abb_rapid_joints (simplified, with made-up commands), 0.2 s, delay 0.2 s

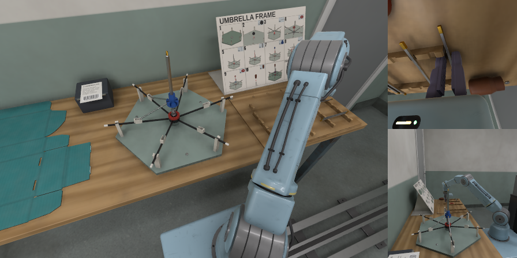R joints 42 46 -19 69 -8 80 3, 448 -490 769, 0 0 -100, 100 5 0, 10. Torso joints 282. Base. Camera 14 159 1267, 63 -22 -75, -33 -95 0
MoveAbsJ [41.6,46.0,-19.5,68.8,-7.7,79.9,3.2], v10, fine, tool0;
g_MoveTo 10.0;
Set_torso [282.1];
Set_base [0.0,0.0,0.0];

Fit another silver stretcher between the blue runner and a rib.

g_MoveTo 0.0;
Set_base [0.0,-0.2,0.0];
